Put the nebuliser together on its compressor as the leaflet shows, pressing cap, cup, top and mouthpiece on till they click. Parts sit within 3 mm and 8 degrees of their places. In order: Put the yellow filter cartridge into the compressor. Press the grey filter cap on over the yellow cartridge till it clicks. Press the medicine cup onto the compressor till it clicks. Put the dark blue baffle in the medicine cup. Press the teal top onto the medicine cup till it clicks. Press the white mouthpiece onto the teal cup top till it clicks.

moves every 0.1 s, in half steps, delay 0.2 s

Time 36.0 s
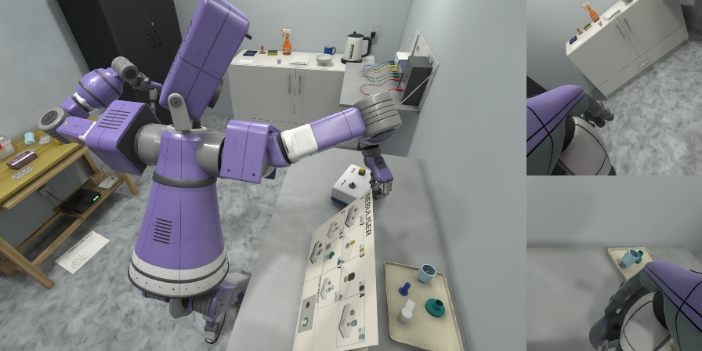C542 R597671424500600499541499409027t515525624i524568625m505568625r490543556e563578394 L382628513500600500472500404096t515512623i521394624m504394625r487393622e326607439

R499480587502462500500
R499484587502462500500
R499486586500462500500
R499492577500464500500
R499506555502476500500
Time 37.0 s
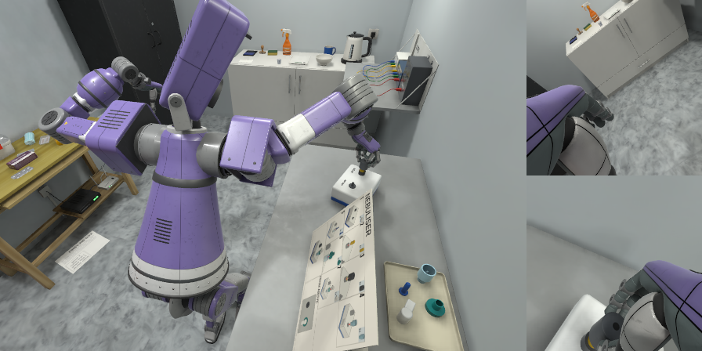C542 R597668458499600499580500441027t515525624i524568625m505568625r490543556e557578413 L382628513500600500472500404096t515512623i521394624m504394625r487393622e326607439

R500506500500500498500
R500510502501500496500
R498512502
R498512502
R500520500
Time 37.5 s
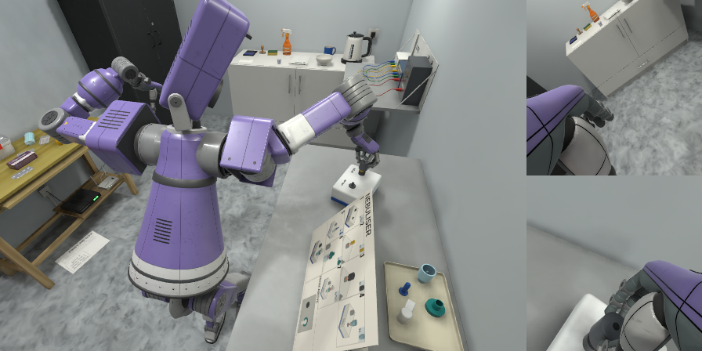C542 R596670458501600500580499441027t515525624i524568625m505568625r490543556e557579414 L382628513500600500472500404096t515512623i521394624m504394625r487393622e326607439

R500526500
R500528500
R500526500t501516496i499491498m501492497
R500516500t500505499i500497499m500497499
Rt500499500i500501500m500501500
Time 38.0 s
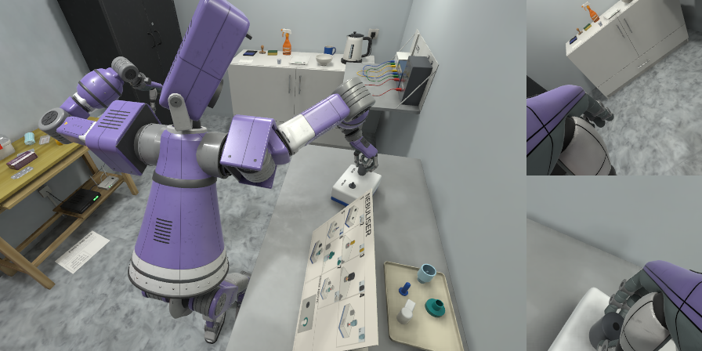C542 R596676458501600500580499441028t515525624i524568625m506569625r490543556e557582416 L382628513500600500472500404096t515512623i521394624m504394625r487393622e326607439

R500500500t500499500m499501500
R500498500t500498500i500502500m500502500
R500496500t500498500i500502500m500502500
R500492500t500495500i500505500m500505500r500499502
R500484500t500496500m500504500r500499505
R500478500r500499505
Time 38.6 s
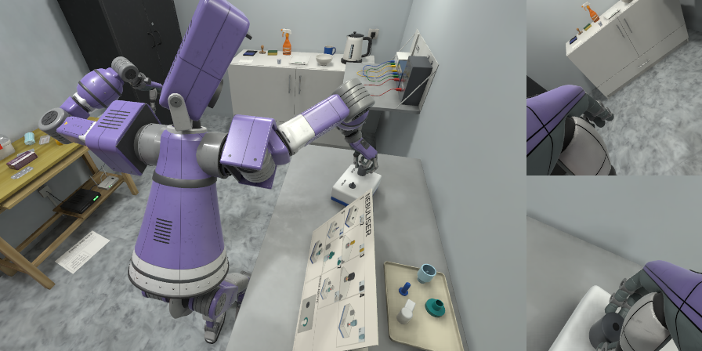C542 R596676458501600500580499441034t515522624i524571625m506572625r490543556e557582416 L382628513500600500472500404096t515512623i521394624m504394625r487393622e326607439

R498474500i500502500m501501500r500499505
R496476501r500499505
R488484508r500499505
R481494514
R476500518500500502500e498506510
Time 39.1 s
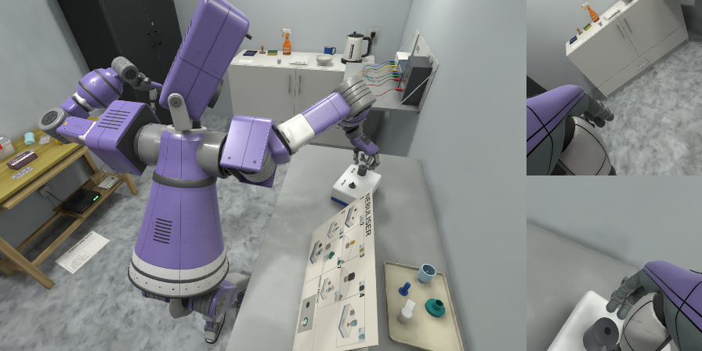C542 R596670458501600500580499440041t515519624i524575625m506575625r490541563e556578415 L382628513500600500472500404096t515512623i521394624m504394625r487393622e326607439

R478504516e501510506
R488512510e504514503
R495518503e506518501
R500520500
R500522500
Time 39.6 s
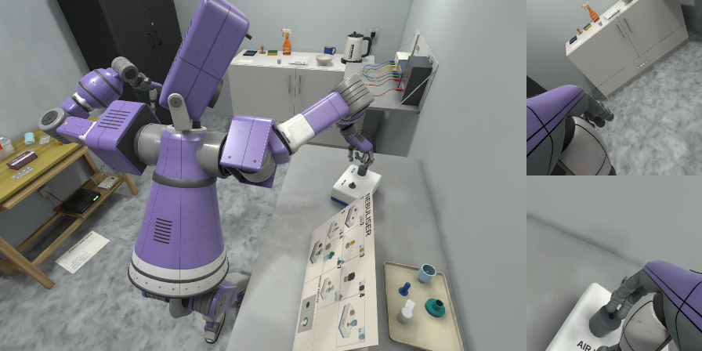C542 R591672461500600500580500440042t515519624i524575625m506575625r490540566e557581417 L382628513500600500472500404096t515512623i521394624m504394625r487393622e326607439

R500528500
R498534500
R498534500
R498532500i500501501m500501502
R500516500
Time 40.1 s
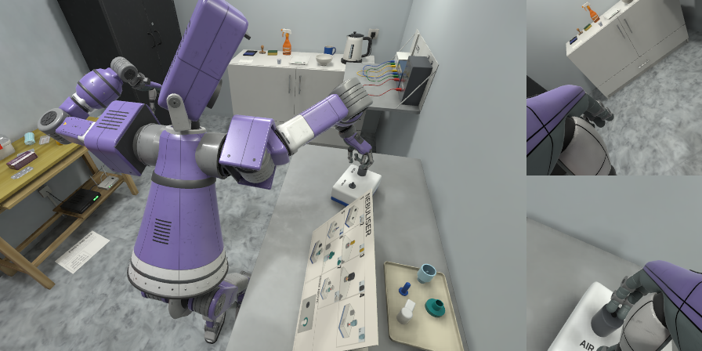C542 R591673461503600499580497440041t515519624i524575624m506575624r490540566e556582418 L381628512500600500472500404096t515512623i521394624m504394625r487393622e326607439

R498500500i500501502m500501503
R500484498
R500474498i500500501
R500478500i500499500
Ri500499499m500499499
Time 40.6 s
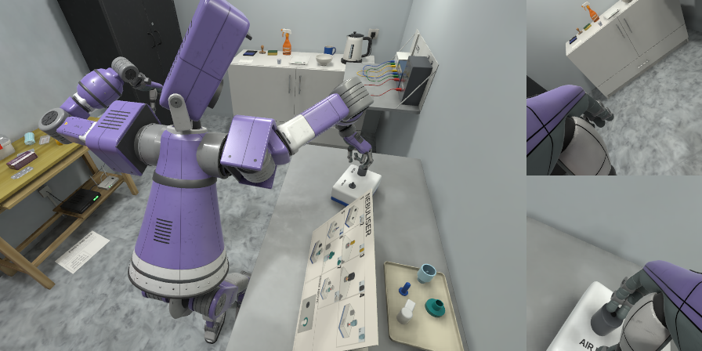C542 R591671462501600500580499440042t515519624i524576626m506576627r490540566e557580416 L382628513500600500472500404096t515512623i521394624m504394625r487393622e326607440

hold
hold
R504496482500504500500t500497500i500503500m500503499
R508494461500508500500t500494500i500506500m500506499
R515498436500512500500m500505500
